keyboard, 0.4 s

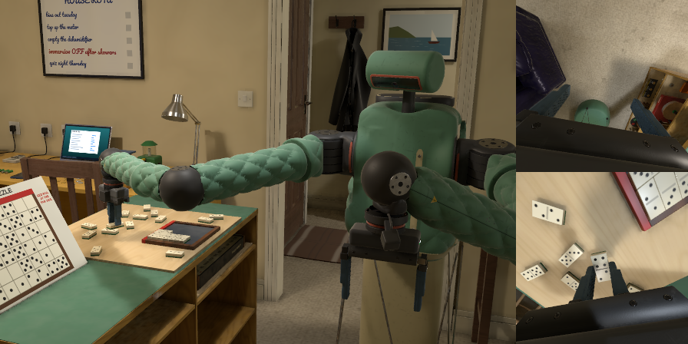R -481 576 1762, -1 100 0, 75 1 -67, 26. L 214 410 855, 0 100 0, -93 0 36, 110. Base. Camera 652, 0 22 98, 100 -1 0

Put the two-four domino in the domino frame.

R> d113 f3 w49 q15 x8
